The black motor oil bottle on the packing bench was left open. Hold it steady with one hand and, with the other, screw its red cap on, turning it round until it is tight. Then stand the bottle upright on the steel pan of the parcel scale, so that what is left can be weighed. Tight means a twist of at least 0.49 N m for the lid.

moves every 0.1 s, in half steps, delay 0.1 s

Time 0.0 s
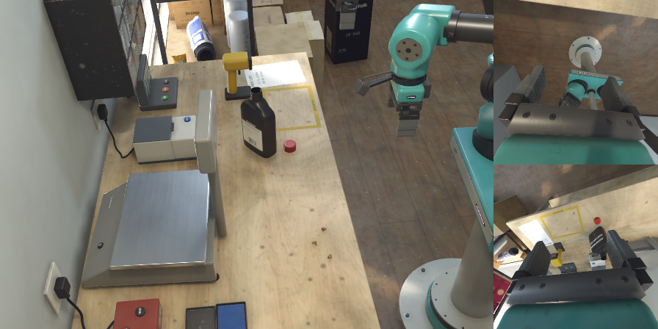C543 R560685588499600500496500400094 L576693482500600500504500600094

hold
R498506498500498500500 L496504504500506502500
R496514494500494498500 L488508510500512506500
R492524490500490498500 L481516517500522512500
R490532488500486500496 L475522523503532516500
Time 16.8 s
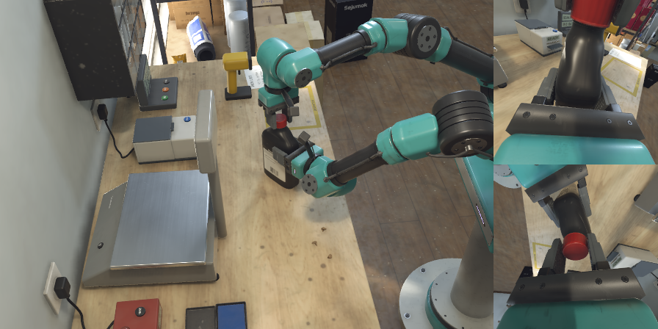C543 R510728533499600499405499469039 L513750530436507576577500564055

R502504502502596498500
R502504500500582498500
R502504496500562498500
R500504498500546498500 L500500502
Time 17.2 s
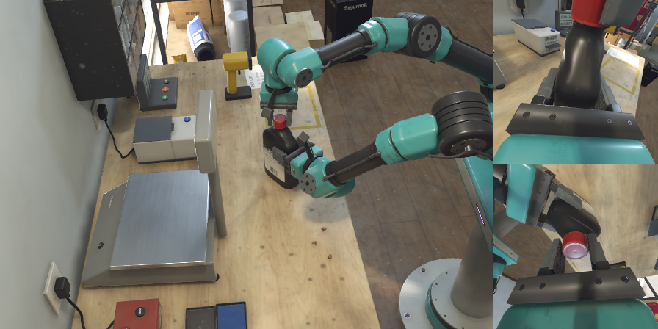C543 R511728534500600500403500525039 L513750530438507578578500563055

R500502498500528500500
hold
hold
R498502500500506498523
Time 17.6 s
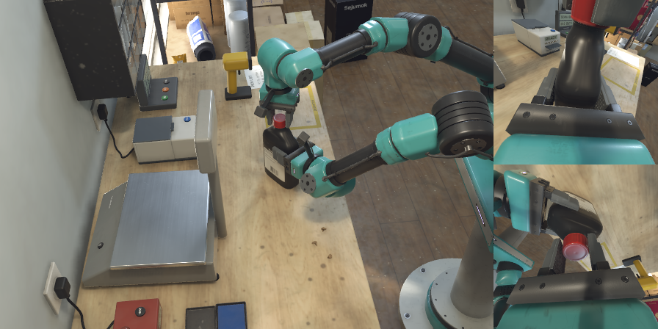C543 R511729533499600500406500534039 L513750530437507578578500563055

hold
hold
hold
hold
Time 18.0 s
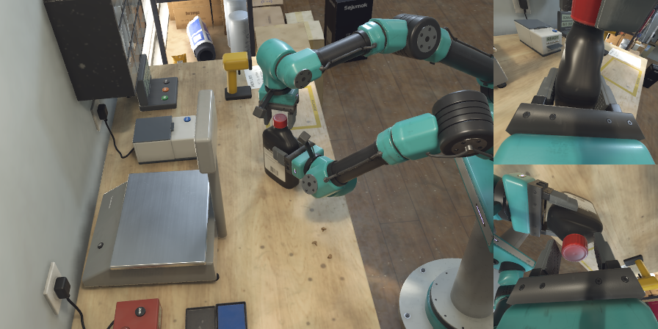C543 R511729533500600500407500536062 L513750530435507576576500565055

hold
hold
R500484500
R502466500
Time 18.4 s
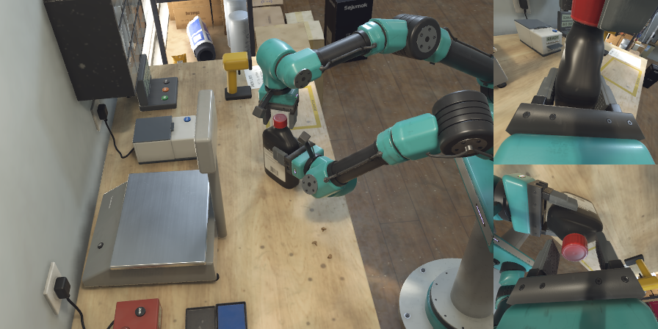C543 R511728533500600500407500537062 L513750530435507576576500565055

R504452508
R507446520
R514454543
R521472565 L498498498
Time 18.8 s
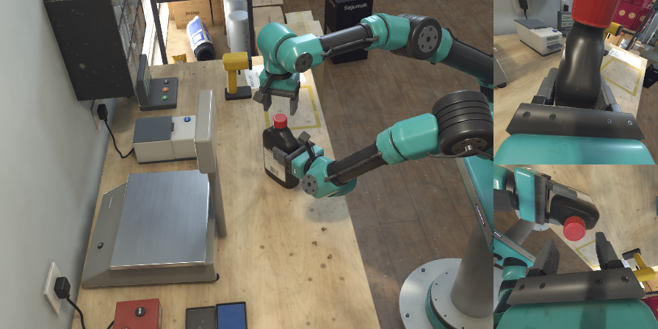C543 R512717538500600500407500537062 L513750530435507576576499565055

R526478587 L498488490500498502500
R532478601 L497474474500496502500
R534476607 L496452458500494502500
R534476605 L494440444502492502500
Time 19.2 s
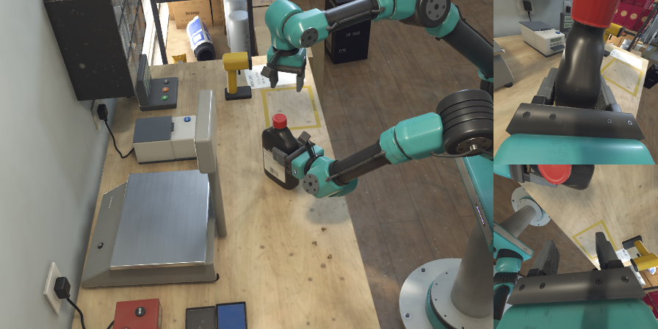C543 R518713556500600500407500537062 L512747526434507575575500566055

R534478607 L493436428502490502500
R534478607 L491436414500488502500
R532478603 L490442404500486502500
R530478597 L490450402502486502500
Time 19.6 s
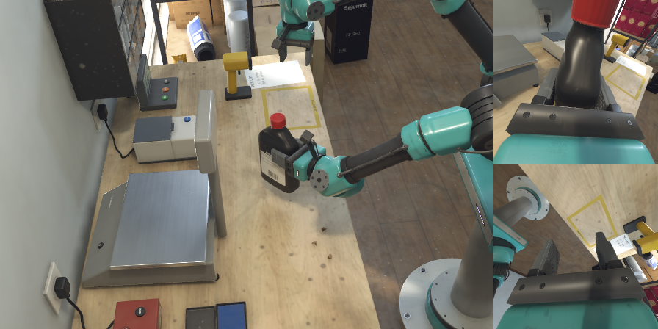C543 R526708580500600500407500537062 L510734509428507569569501572055

R527482583 L490462396502484500500
R523484573 L489466388502484502500
R516490551 L487470384502484502500
R511492534 L487472384502482502500
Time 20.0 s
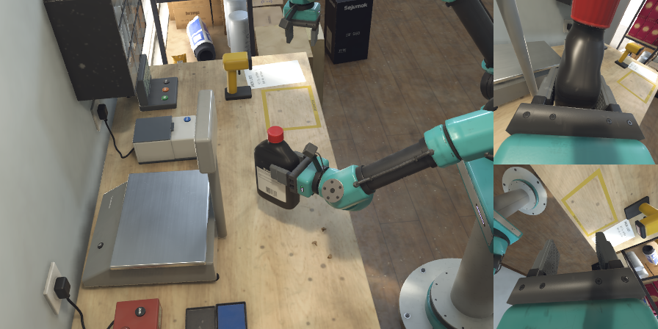C543 R532705597500600500407500537062 L508726486421507560561500580055

R507496518 L487472380500482502500
L485472383500484502500
L473472383502482502500
L459474388502480502500
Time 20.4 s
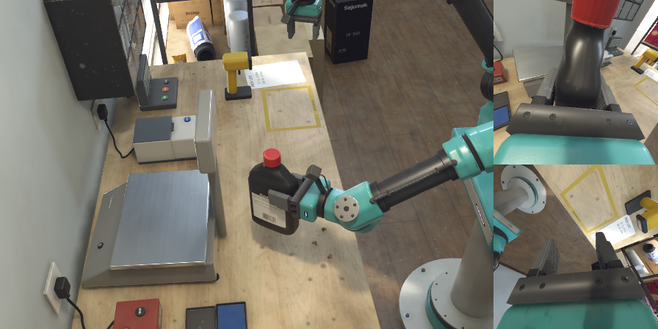C543 R533704600500600500407500537062 L503720456412507548548500588055

L440478402502482500500
L421482419500482500500
L398488450500484502500
L385496483502488502500
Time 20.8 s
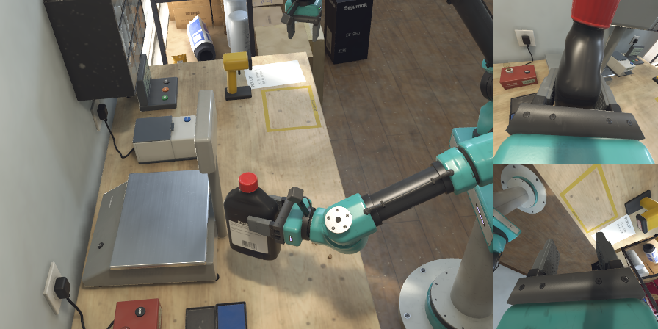C543 R533704600500600500407500537062 L487716439407507536536500593055

L378502507502490502500
L379502517502492502500
L389504535502494500500
L398504550
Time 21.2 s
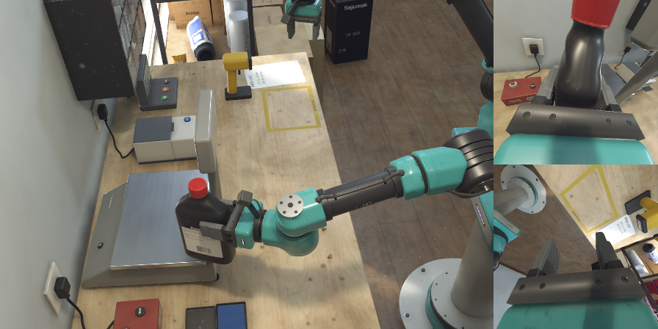C543 R533704600500600500407500537062 L464717440405507531531500595055

L414502560500498502500
L432504561
L450510552
L463518538
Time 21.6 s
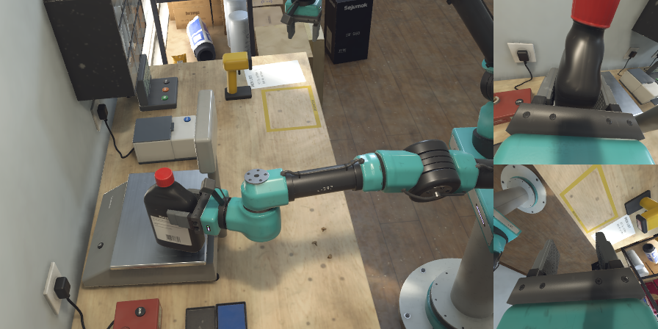C543 R533704600500600500407500537062 L447719452405507530530500595055

L481520523
L492520510
L498510500
L500504502
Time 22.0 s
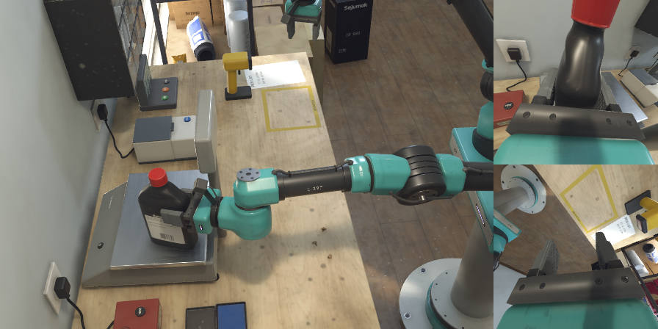C543 R533704600500600500407500537062 L443724456405506530530500596055

hold
L500502502
hold
L500506502498500498535
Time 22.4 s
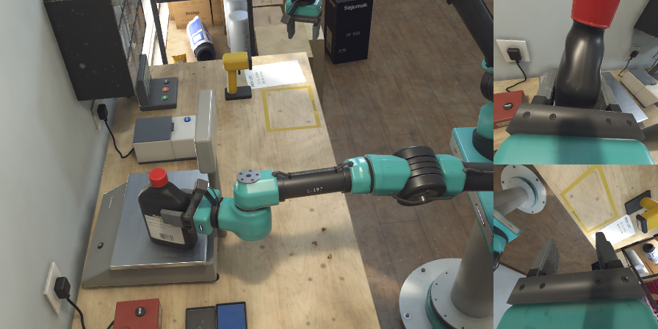C543 R533704600500600500407500537062 L443724456405506530530500596055

hold
L500502500
hold
hold
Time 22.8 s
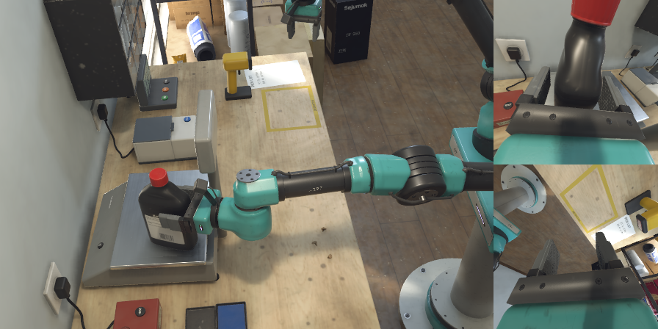C543 R533704600500600500407500537062 L443724456405507529530500596087

hold
hold
L514500495
L530500491
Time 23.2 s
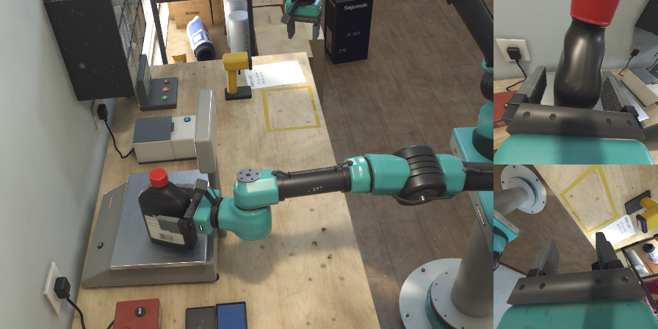C543 R533704600500600500407500537062 L444724456405507530530500596090

L549496484
L565498481
L577494475
L583496475
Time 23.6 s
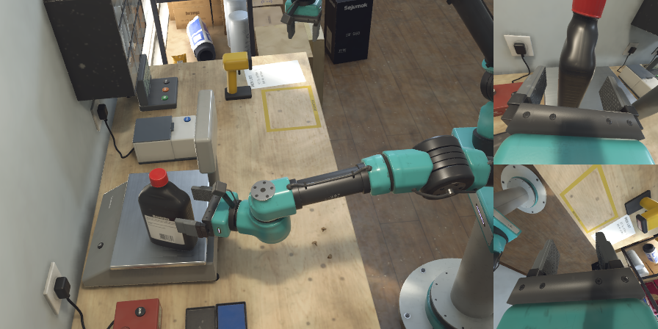C543 R533704600500600500407500537062 L458724451405507529529500596090

L577496477
L567498479
L547500486
L534500491500500502500
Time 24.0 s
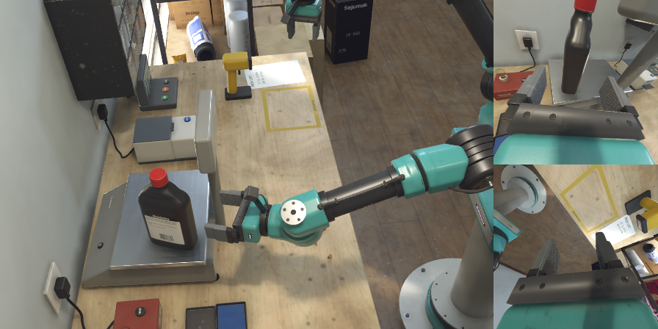C543 R533704600500600500407500537062 L472723447405507529529500596090

L518500495
hold
hold
hold
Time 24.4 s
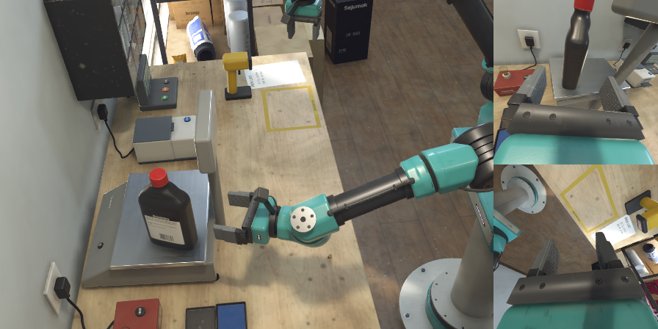C543 R533704600500600500407500537062 L474723446405507529529500596090

hold
hold
hold
hold
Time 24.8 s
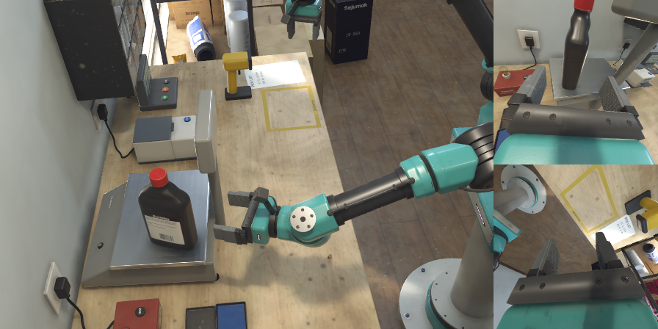C543 R533704600500600500407500537062 L474723446405507529529500596090

hold
hold
hold
hold
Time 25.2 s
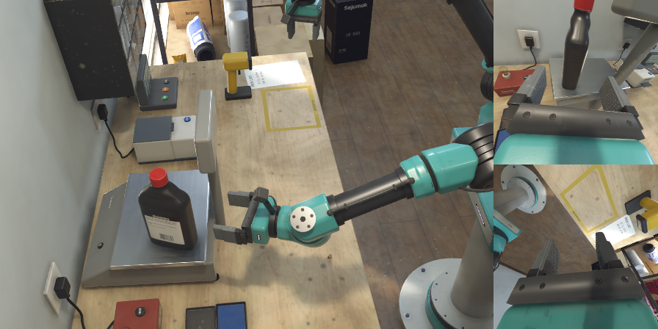C543 R533704600500600500407500537062 L474723446405507529529500596090

done
